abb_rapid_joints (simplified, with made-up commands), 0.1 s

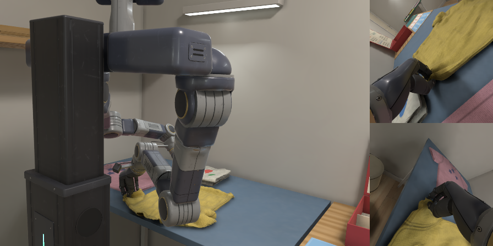R joints -63 24 1 77 6 -61 -21, 294 262 15, 13 3 -99, 17 98 5, 0, tips 17 48 120, 24 59 125, 3 56 124, -13 53 122, -28 55 110. L joints 33 62 -76 38 104 -81 -107, 555 206 15, 6 -9 -99, 20 98 -8, 0, tips 17 -46 121, 19 -60 126, 4 -54 124, -13 -52 121, -28 -54 109. Torso joints 582. Base. Camera -479 -601 484, 78 61 -16, 62 -78 4
T_ROB_R: MoveAbsJ [-63.3,24.2,0.7,76.8,5.9,-61.0,-20.7], v10, fine, tool0;
T_ROB_R: g_MoveTo 0.0;
T_ROB_R: Set_thumb [17.2,47.6,119.8];
T_ROB_R: Set_index [23.9,59.3,125.3];
T_ROB_R: Set_middle [3.5,56.2,123.7];
T_ROB_R: Set_ring [-12.7,53.4,121.8];
T_ROB_R: Set_little [-27.9,55.4,109.5];
T_ROB_L: MoveAbsJ [33.5,62.0,-76.0,37.8,104.2,-81.1,-107.4], v10, fine, tool0;
T_ROB_L: g_MoveTo 0.0;
T_ROB_L: Set_thumb [17.0,-46.3,120.7];
T_ROB_L: Set_index [19.5,-60.2,125.5];
T_ROB_L: Set_middle [4.2,-53.8,123.6];
T_ROB_L: Set_ring [-12.6,-52.4,121.5];
T_ROB_L: Set_little [-28.0,-54.3,109.2];
Set_torso [581.6];
Set_base [0.0,0.0,0.0];

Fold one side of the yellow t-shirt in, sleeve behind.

T_ROB_R: MoveAbsJ [-63.3,24.2,0.6,76.1,5.8,-61.2,-20.8], v60, fine, tool0;
T_ROB_R: Set_thumb [19.1,69.0,107.8];
T_ROB_R: Set_index [19.9,39.4,117.3];
T_ROB_R: Set_middle [4.4,48.9,120.5];
T_ROB_R: Set_ring [-12.7,53.0,121.7];
T_ROB_R: Set_little [-27.8,54.9,109.5];
T_ROB_L: MoveAbsJ [33.2,61.9,-76.1,37.4,103.9,-80.7,-107.6], v30, fine, tool0;
T_ROB_L: Set_thumb [19.2,-70.2,107.5];
T_ROB_L: Set_index [19.5,-39.2,117.2];
T_ROB_L: Set_middle [4.8,-47.2,120.6];
T_ROB_L: Set_ring [-12.6,-52.1,121.4];
T_ROB_L: Set_little [-27.9,-54.1,109.2];
